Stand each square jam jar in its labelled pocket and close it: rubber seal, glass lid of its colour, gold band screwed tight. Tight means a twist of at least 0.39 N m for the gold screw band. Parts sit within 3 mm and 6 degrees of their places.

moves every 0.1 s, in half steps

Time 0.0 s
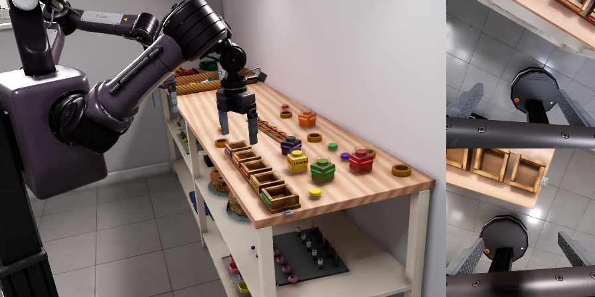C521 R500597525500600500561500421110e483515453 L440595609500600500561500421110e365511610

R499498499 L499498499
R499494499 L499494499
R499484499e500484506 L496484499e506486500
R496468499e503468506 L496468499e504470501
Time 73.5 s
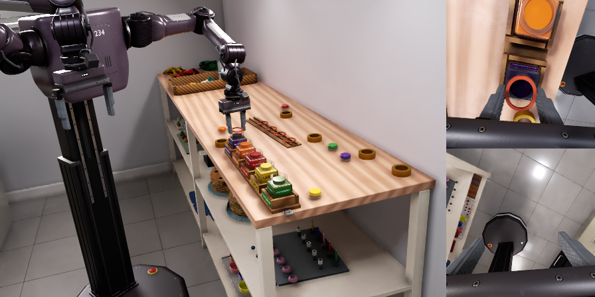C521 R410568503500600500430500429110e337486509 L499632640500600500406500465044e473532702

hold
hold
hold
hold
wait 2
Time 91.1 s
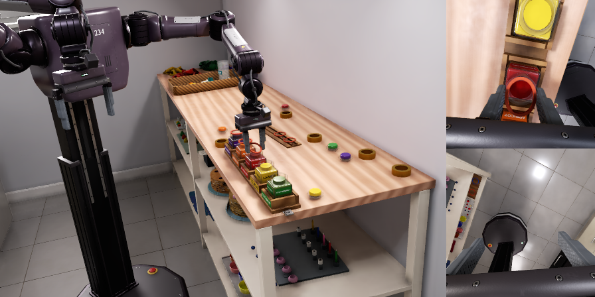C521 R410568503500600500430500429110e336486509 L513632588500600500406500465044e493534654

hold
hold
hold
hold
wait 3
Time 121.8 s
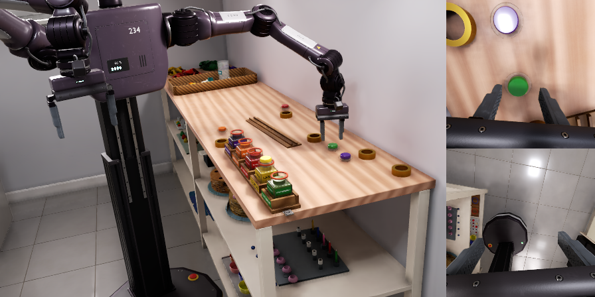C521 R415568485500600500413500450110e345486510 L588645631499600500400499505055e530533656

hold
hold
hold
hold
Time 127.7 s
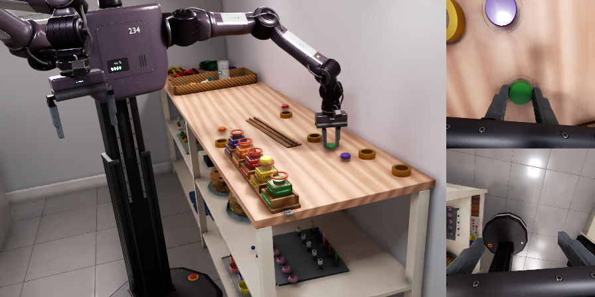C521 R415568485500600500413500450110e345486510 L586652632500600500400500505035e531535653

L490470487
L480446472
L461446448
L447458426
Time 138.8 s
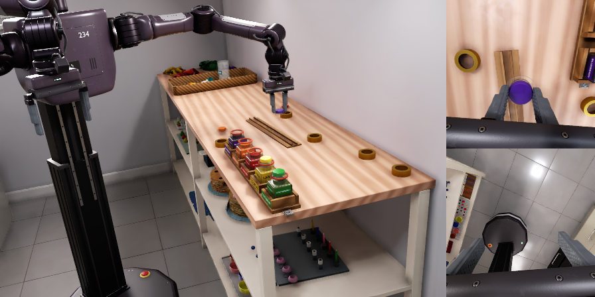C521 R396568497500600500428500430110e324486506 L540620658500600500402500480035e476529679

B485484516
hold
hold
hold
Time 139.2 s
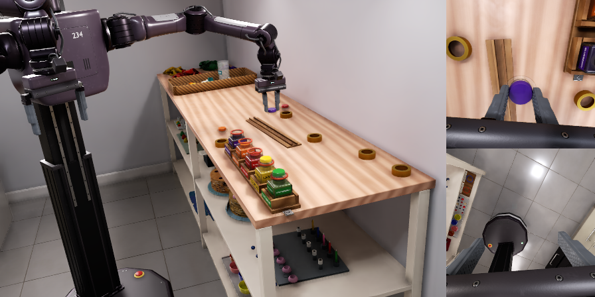C521 R395568498500600500430500429110e322486505 L536621660500600500402500478035e469529682

hold
L490494504500500500500
hold
hold
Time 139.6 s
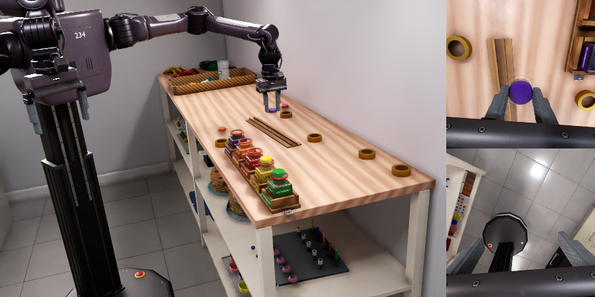C521 R395568498500600500430500429110e321486505 L535620661500600500402500478035e469529683

L497496500
hold
hold
L466500481
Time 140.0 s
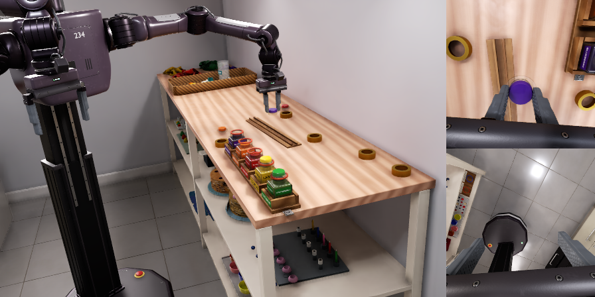C521 R396568498499600500430500429110e321486505 L535621660499600500402500478035e469529683

L430502463
L409502453
L402504449
L402508443
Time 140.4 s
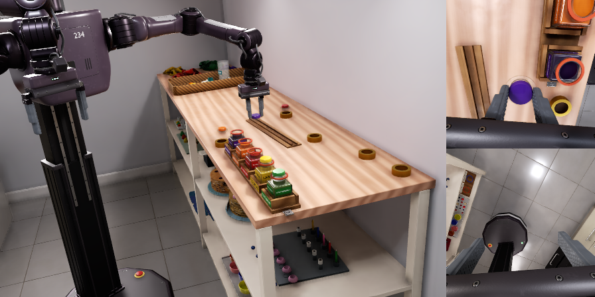C521 R395568498500600500430500429110e321486505 L516622650500600500402500478035e462530693

L406512444
L417516450
L433520463
L459512479
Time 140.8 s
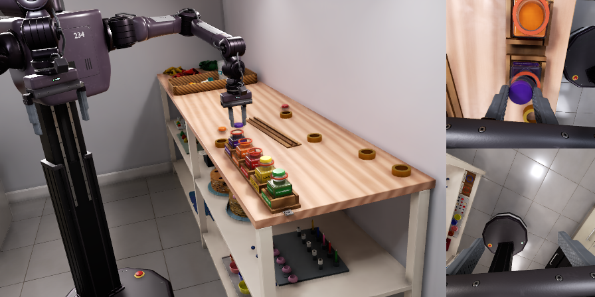C521 R395568498499600500430500429110e322486505 L500626640500600501402500478035e459531696

hold
hold
hold
L499504501
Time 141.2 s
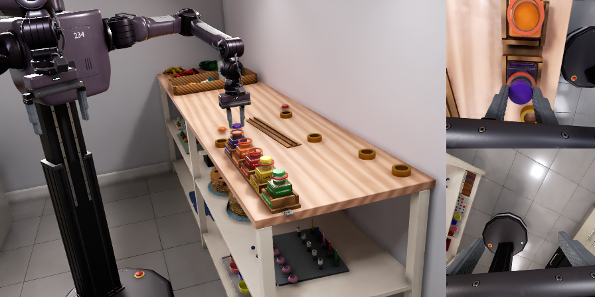C521 R395568498500600500430500429110e321486505 L499627640500600500402500478035e459531696

L496510501
L494510503
L496506501
L497506500
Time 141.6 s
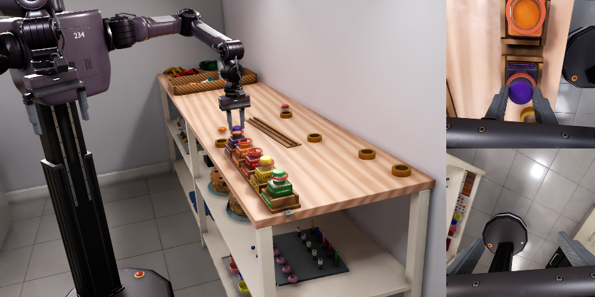C521 R395568498500600500430500429110e321486505 L499629640500600500402500478035e459531696

L497504500500500500526
L497502500
hold
hold
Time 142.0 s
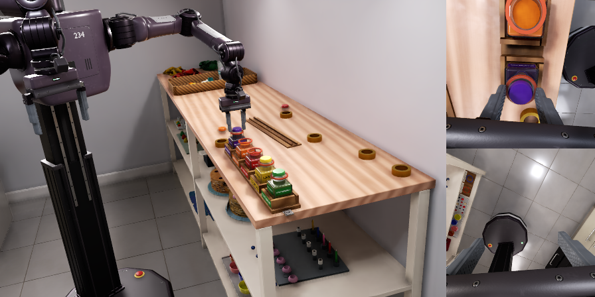C521 R395568498500600500430500429110e321486505 L499630640499600500402499478050e460531695

hold
hold
hold
hold
L497486500
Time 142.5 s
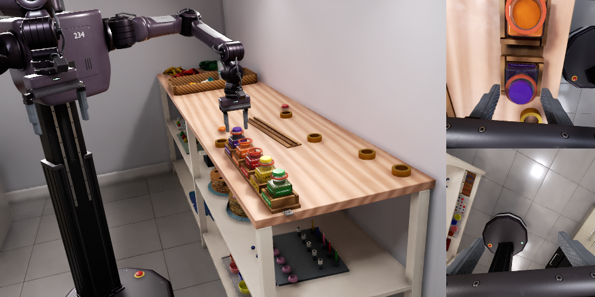C521 R395568498500600500430500429110e321486505 L499630640499600500402499478061e460531695

L497472506500500500494
L490460530
L484458557500498500500
L477480581e441516549
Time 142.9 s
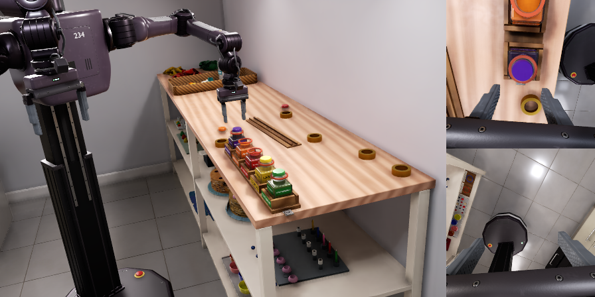C521 R395568498500600500430500429110e321486505 L497622649500600500403500477060e454532701

L473508596500496500500e437510550
L473526602e441490543
L474530604501496499500
L477530601
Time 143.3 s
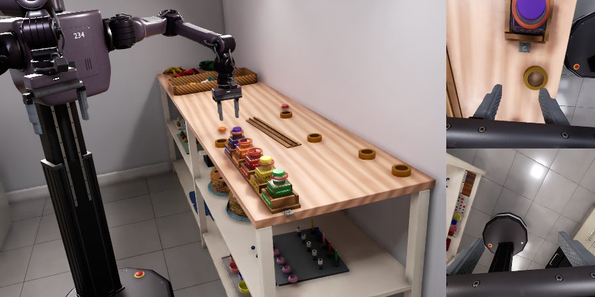C521 R395568498500600500430500429110e321486505 L492628671500600500403500475055e439531712

L476532599500496500500
L473532602500496500500
L473532602e456498519
L474534601500496500500e465500513
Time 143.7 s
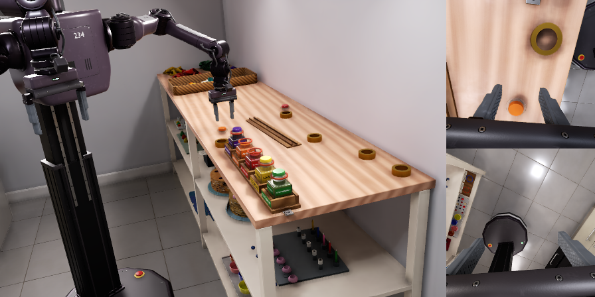C521 R395568498500600500430500429110e322486505 L487635694500600500404499473055e428530717

L476538596e476500510
L477542584501498499500e486500506
L482542564501498499500e499504501
L489526534e506504500
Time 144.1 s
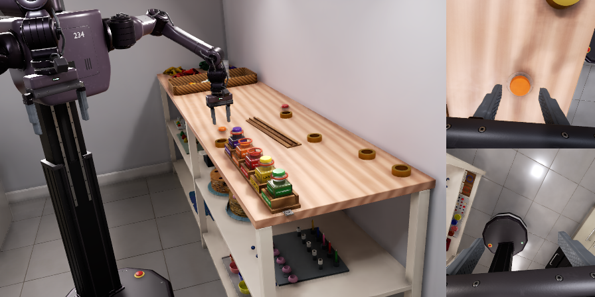C521 R395568498500600500430500429110e322486505 L483645711499600500404499471055e424530718

L496506510e503504500
hold
hold
L497516497
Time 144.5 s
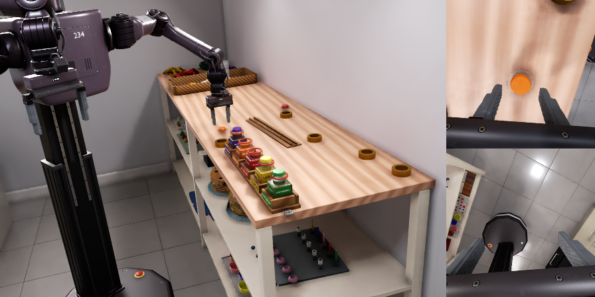C521 R395568498500600500430500429110e322486505 L483645711500600500404500471055e424530718

L499534499
L499532499
L499520499
L497508500
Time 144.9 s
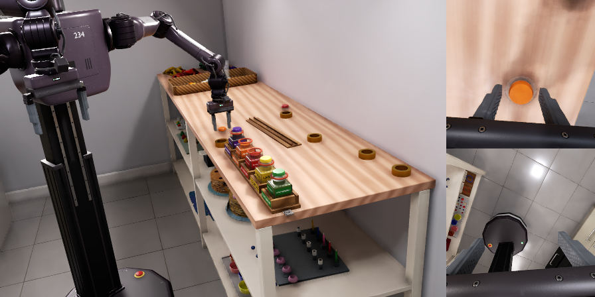C521 R396568498500600500430500429110e322486505 L483652710500600500404500471055e427532717

hold
hold
L497498500500498500460
L497498500500498500460
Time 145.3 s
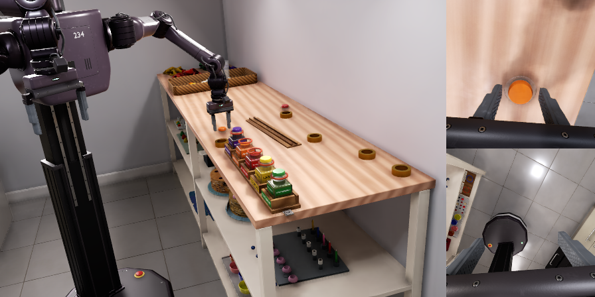C521 R395568498500600500430500429110e322486505 L483652711500600500405500470055e427532717

L499498499500500500460
hold
L497498500500500500460
L497498500500500500464
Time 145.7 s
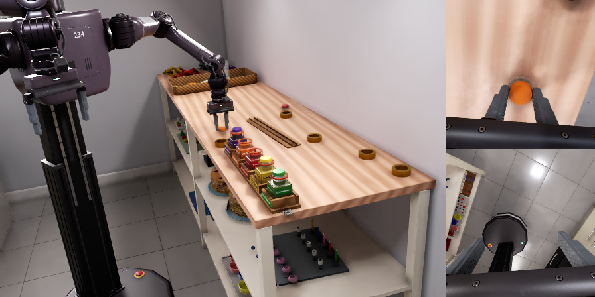C521 R395568498500600500430500429110e322486505 L483652710499600500405499470035e428532717

hold
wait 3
L497464500
L499426496499498499500e465480513
L498406487500486500500e461480512
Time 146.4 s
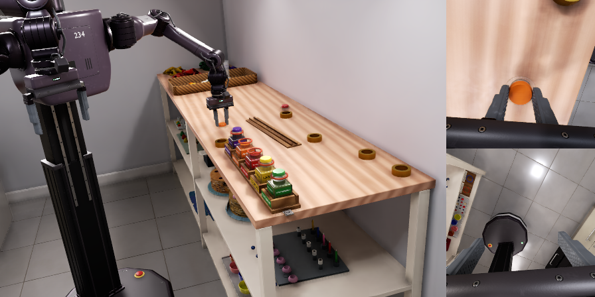C521 R396568498499600500430500429110e322486505 L483644710500600500405500469034e424530718

Re503500500 L501402473500476500500e470486507
Re503500500 L509412450500474500500e490492502
L515428431500472500500e513488496
L520452411500472500500e539486488
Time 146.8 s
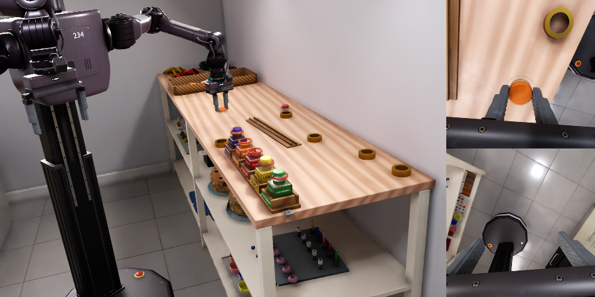C521 R395568498500600500430500429110e322486505 L485625700501600500412500452034e420527719

L522474401499472501500e555482484
L520486397499472501500
L520490397500472500500
L520490397500472500500
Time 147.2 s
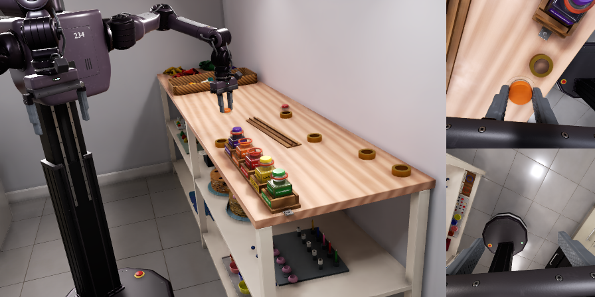C521 R395568498499600500430500429110e322486505 L491622677500600500425500434034e433526715

L520490397500472500500e572524467
L520490397500472500500
L523490399499474499500
L522492398500472500500
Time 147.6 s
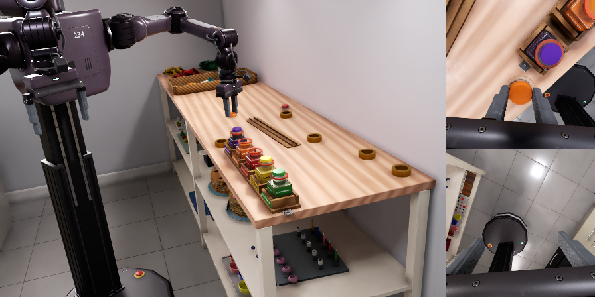C521 R395568498500600500430500429110e322486505 L496620655500600500440500420034e448529706

L522492395500472500500
L522490395499472499500
L520492399499472499500
L520498399500472500500
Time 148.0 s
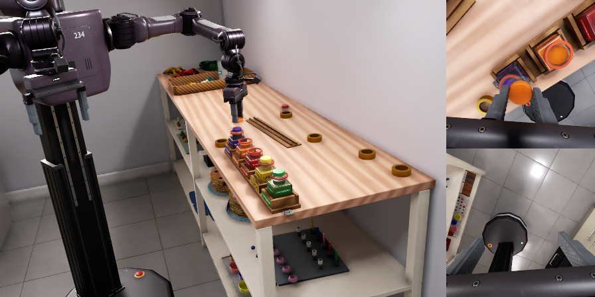C521 R395568498500600500430500429110e321486505 L502619632500600500459500409034e463531691

L520510402500472500500
L515530425500476500500
L508544449499480499500e528512443
L503532477499488499500e515506467
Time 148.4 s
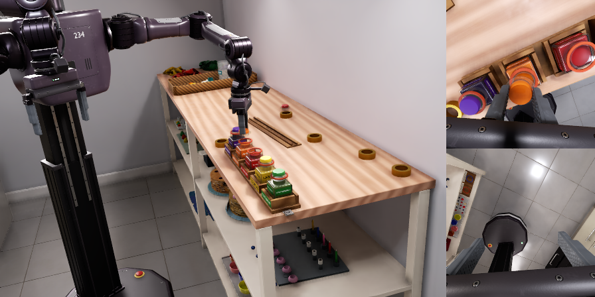C521 R395568498500600500430500429110e321486505 L505625614499600500476500403034e472534676

L499508496
hold
hold
L499508501
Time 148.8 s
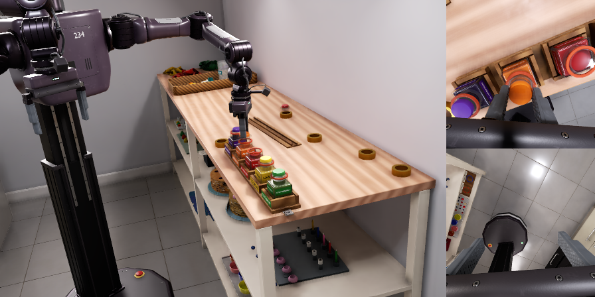C521 R395568498500600500430500429110e321486505 L506626614500600500478500402034e472534675

L499518501
L497514503
L497506500500500500527
L496502501
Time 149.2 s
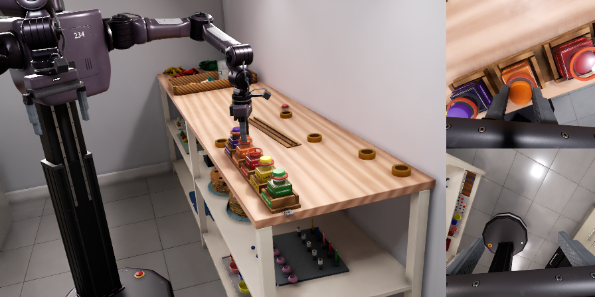C521 R395568498500600500430500429110e321486505 L506630614499600500478500402034e473535675

hold
hold
hold
hold
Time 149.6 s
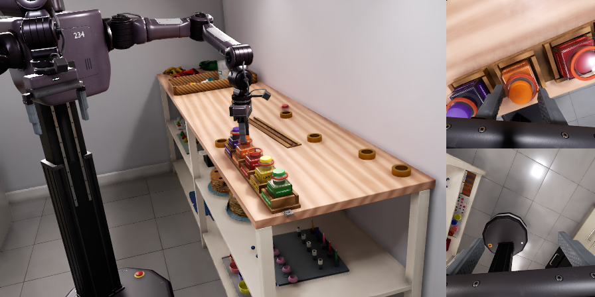C521 R395568498500600500430500429110e321486505 L506630614499600500478500402059e473535675

hold
hold
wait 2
L497486500
L497474500
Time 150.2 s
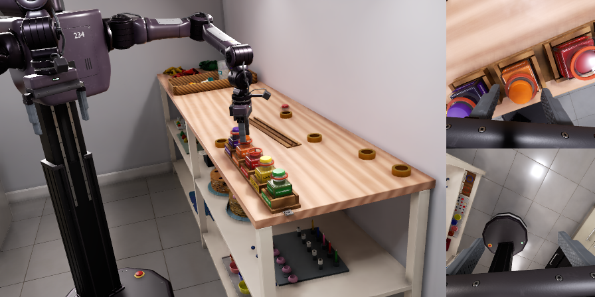C521 R395568498500600500430500429110e321486505 L506629614499600500478500403061e472534675

L497470500
L497474500
L497484500
hold
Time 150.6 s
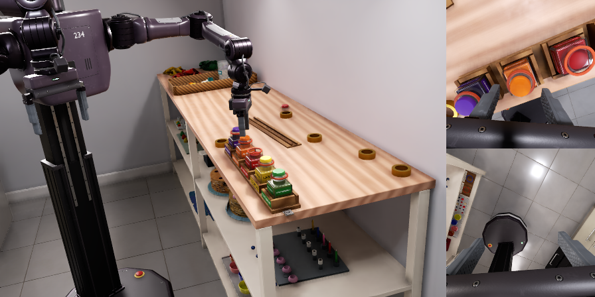C521 R395568498500600500430500429110e321486505 L506624614499600500478500402061e472533676

hold
hold
B501506500
B502516500
B503528500
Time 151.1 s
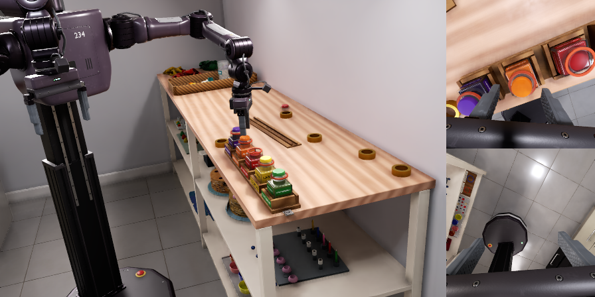C521 R396568499500600500430500429110e324486506 L507623615500600500478500403061e475533678

B505537500
B506545500
B507550501
B507553501
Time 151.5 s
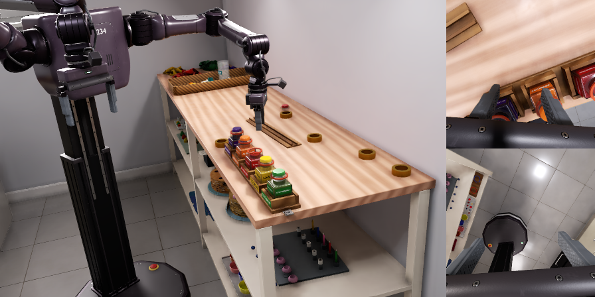C521 R413568512500600500430500429110e339486518 L523624628499600500478500402061e490533690

B508552500
B507550499
B506545500
B505537500
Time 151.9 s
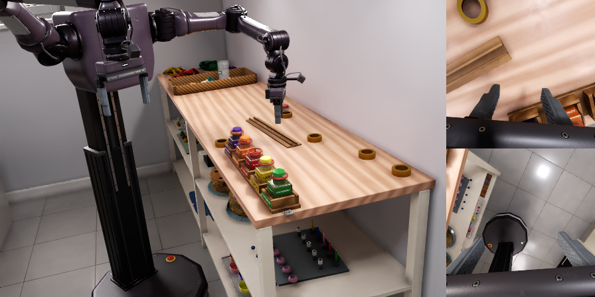C521 R431568525499600500430500429110e357486532 L542624641499600500478500402061e508533703

B504528500
B502518500
hold
hold
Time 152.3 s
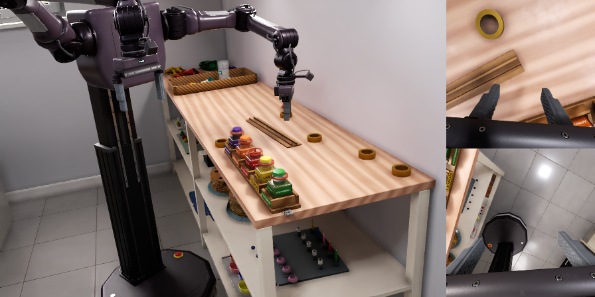C521 R438568531499600500430499429110e363486537 L549624647499600500478499402061e515533709

hold
hold
hold
hold
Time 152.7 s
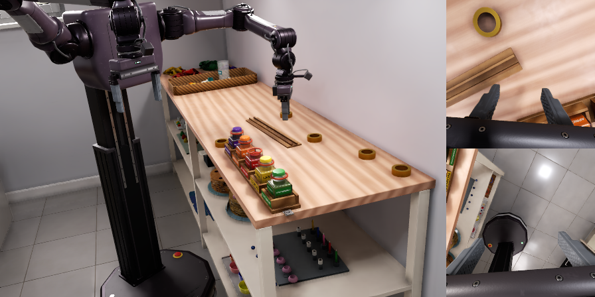C521 R437568530500600500430500429110e363486537 L547624646500600500478500402061e514533708

hold
hold
hold
hold
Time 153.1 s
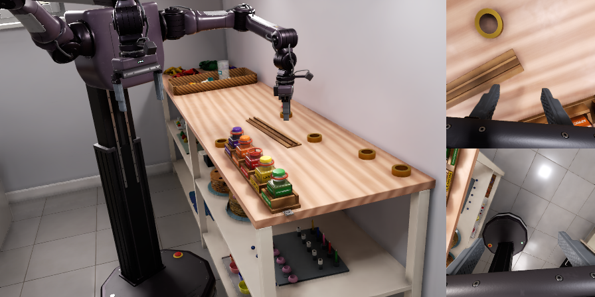C521 R438568530500600500430500429110e364486537 L548624647499600500478500402061e514533708

L500502534500496497493
L505508569499492496500
R499498504 L508512592499488496500
L510514599499488493500
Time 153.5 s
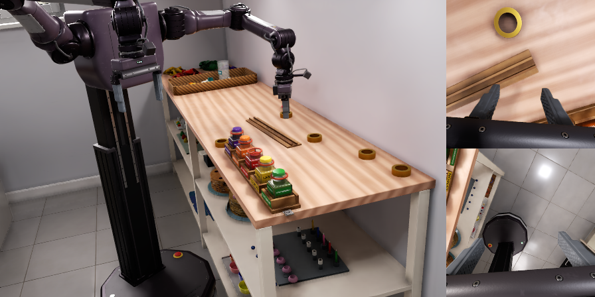C521 R438568530500600500430500429110e363486537 L549626659502600499483500401061e509533718

L510514602499488493500
L508512600500488494500
L508512600501488493500
L508514600501486493500
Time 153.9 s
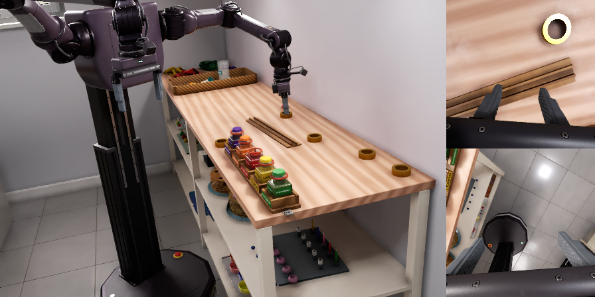C521 R438568530500600500430500429110e364486537 L552629681507600499492500400054e499530730

L508514600500486494500
L510512602499488493500
L510512602500488492500e465494530
L508512603501486493500e468498524
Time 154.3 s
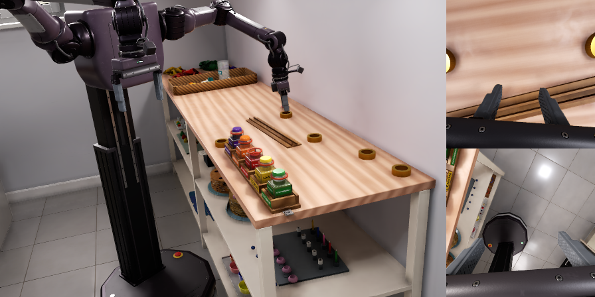C521 R438568531500600500430500429110e364486537 L554633704512599500503500400054e490528738

L508512600501486493500
L508512600501488493500
L508512600500488494500
L508512600500488494500
